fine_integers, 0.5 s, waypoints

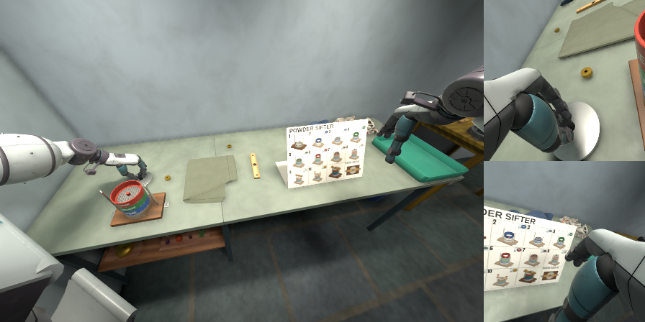R 751 -225 340, 0 0 -100, 100 0 0, 119, tips 21 -14 152, 30 130 154, 6 130 155. L 444 740 34, 1 0 -100, -92 40 -1, 8, tips 21 -44 153, 30 -76 155, 6 -67 154. Base. Head 25 45. Camera 177 34 670, 65 30 -70, 42 -91 0
75099,-22526,33967,22207,22217,-3,11900,2132,-1358,15191,2994,12959,15360,575,13027,15451,44407,74030,3401,-17170,26217,-101,763,2112,-4360,15291,3016,-7632,15474,581,-6693,15358,0,0,0,4290,7782

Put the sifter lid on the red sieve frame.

75097,-22527,33973,22208,22216,-1,11900,2124,-1353,15192,2996,12954,15362,572,13023,15453,44294,74019,9540,-17625,25915,-110,0,2232,-5394,14938,2916,-6732,15174,582,-6521,15249,-11,3,-1,4287,7782
